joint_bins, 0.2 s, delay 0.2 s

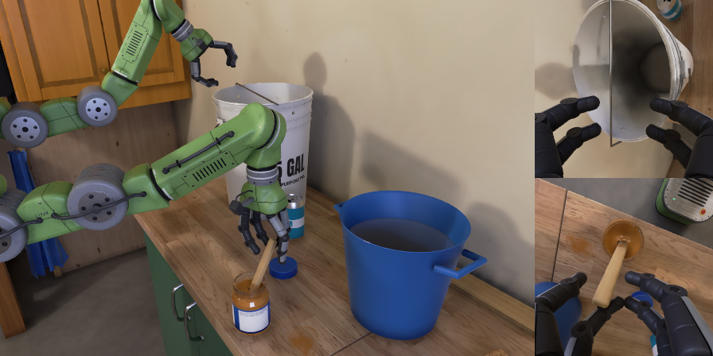R joints 19 22 66 27 116 153 -15, 579 -373 165, 0 0 -100, -37 93 0, 46, tips 18 -53 147, 18 9 146, -18 7 147, -18 -7 147. L joints -7 60 26 62 129 138 127, 748 103 433, 63 -11 -77, -76 13 -64, 55, tips 18 36 135, 18 -35 135, -18 -35 135, -18 35 135. Torso joints 733. Camera 211 -991 634, 48 78 -40, 84 -54 -3

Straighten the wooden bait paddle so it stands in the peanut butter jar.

128 128 128 128 128 128 128 31 128 142 127 128 118 122 128 115 121 128 141 121 128 128 128 128 128 128 128 112 128 128 128 128 128 128 128 128 128 128 128 128 128
